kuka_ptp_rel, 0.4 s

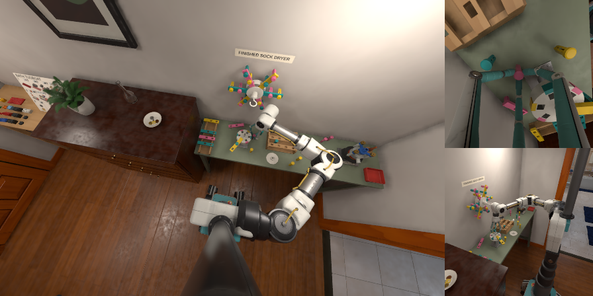R joints 81 40 -89 104 83 -81 -60, 584 -122 860, -1 11 -99, -55 83 9, 17, tips 0 -16 198, 13 8 199, -12 7 199. Torso joints 354. Base. Camera 64 4 1853, 35 8 -93, 21 -98 0

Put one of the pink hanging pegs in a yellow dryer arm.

PTP_REL {A1 2.35, A2 0.72, A3 0.99, A4 2.63, A5 1.92, A6 -3.10, A7 -1.68}
GRIP(1.7)
